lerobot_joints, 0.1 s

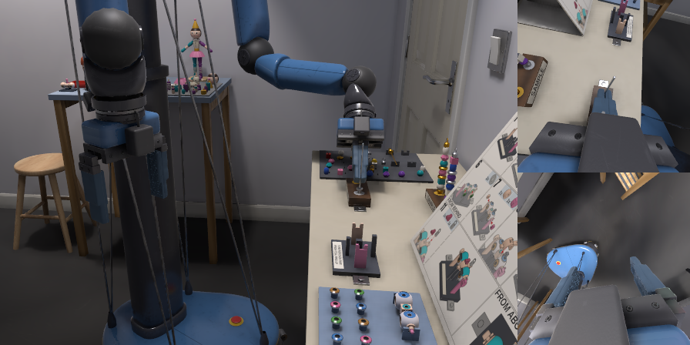R joints 34 1 113 0 -114 -34, 373 -410 132, 0 0 -100, 0 -100 0, 94. L joints -5 1 90 36 -67 -62, 515 53 57, 35 -58 -74, -86 -51 0, 1. Torso joints 806. Base. Camera 887 -777 403, -57 74 -36, 79 61 -1
{"right_j1.pos": 33.6, "right_j2.pos": 1.5, "right_j3.pos": 112.7, "right_j4.pos": 0.0, "right_j5.pos": -114.2, "right_j6.pos": -33.6, "right_grip.pos": 100, "left_j1.pos": -5.4, "left_j2.pos": 0.7, "left_j3.pos": 89.6, "left_j4.pos": 36.4, "left_j5.pos": -66.7, "left_j6.pos": -61.9, "left_grip.pos": 1, "t1.pos": 806.3, "forward.pos": 0.0, "left.pos": 0.0, "turn_left.pos": 0.0}

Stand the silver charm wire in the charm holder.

{"right_j1.pos": 33.6, "right_j2.pos": 1.5, "right_j3.pos": 112.7, "right_j4.pos": 0.0, "right_j5.pos": -114.2, "right_j6.pos": -33.6, "right_grip.pos": 100, "left_j1.pos": -4.1, "left_j2.pos": 0.1, "left_j3.pos": 88.3, "left_j4.pos": 39.8, "left_j5.pos": -64.9, "left_j6.pos": -65.2, "left_grip.pos": 0, "t1.pos": 806.4, "forward.pos": 0.0, "left.pos": -0.1, "turn_left.pos": 0.0}
